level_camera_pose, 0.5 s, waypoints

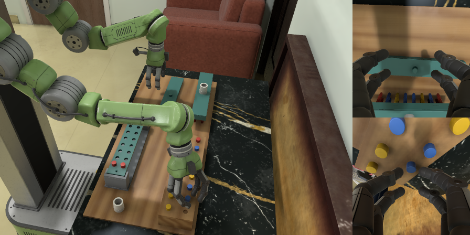R 69 786 499, 20 91 -37, 87 0 49, 23, tips 18 -19 147, 18 20 147, -18 20 146, -18 -19 146. L -54 774 1042, 0 100 0, 18 0 98, 71, tips 18 43 146, 18 -43 146, -18 -43 146, -18 43 146. Base. Camera 1597, 2 69 73, 100 -4 0
R517697375520591463587500549023t500500500i500500500m500500500r500500500 L486693511500600500518500598071t500500500i500500500m500500500r500500500 B500500500

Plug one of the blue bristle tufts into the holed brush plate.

R517698375521591463587500549012t500505500i500494500m500496500r500505500 L487694511500600500518500598072t500501500m500499500
